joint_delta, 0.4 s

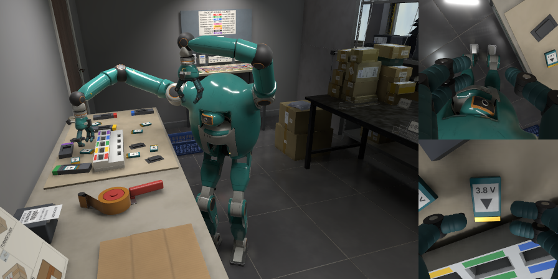R joints 57 115 -52 87 -65 73 -20, 400 -607 55, 1 0 -100, -98 -21 -1, 44, tips 0 -31 130, 12 30 131, -12 30 131. L joints 152 41 -78 90 -51 98 -4, 370 -41 308, 0 0 -100, 0 -100 0, 38, tips 0 28 145, 12 -27 146, -12 -27 146. Torso joints 399. Base. Camera 1528 436 637, -87 -30 -38, -31 95 -3

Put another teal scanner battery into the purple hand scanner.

R498494499497497495505501t500499500i500500500m500500500 L500500500500500500500501t500500500i500500500m500500500 B500500500
